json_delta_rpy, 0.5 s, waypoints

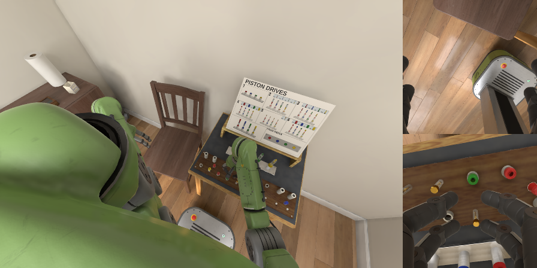R 399 12 79, 0 0 -100, 14 99 0, 24, tips 18 -20 146, 18 20 147, -18 19 146, -18 -20 147. L 259 505 184, 0 0 -100, 51 -86 0, 126, tips 18 74 147, 18 -74 147, -18 -74 147, -18 74 147. Base. Camera 94 35 827, 49 26 -84, 47 -88 0

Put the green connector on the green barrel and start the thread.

{"right": {"position": {"x": -5.8, "y": 12.1, "z": -33.1}, "rotation": {"roll": 0.5, "pitch": 0.0, "yaw": 18.8}, "thumb": {"thumb_x": 0.0, "thumb_y": -0.3, "thumb_z": 0.2}, "index": {"index_x": 0.0, "index_y": 0.5, "index_z": 0.0}, "middle": {"middle_x": 0.0, "middle_y": 0.1, "middle_z": 0.0}, "ring": {"ring_x": 0.0, "ring_y": 0.2, "ring_z": -0.4}}, "left": {"position": {"x": 0.0, "y": 0.0, "z": -0.1}}, "base": {"forward": -0.1, "left": 0.0, "turn_left": 0.0}}
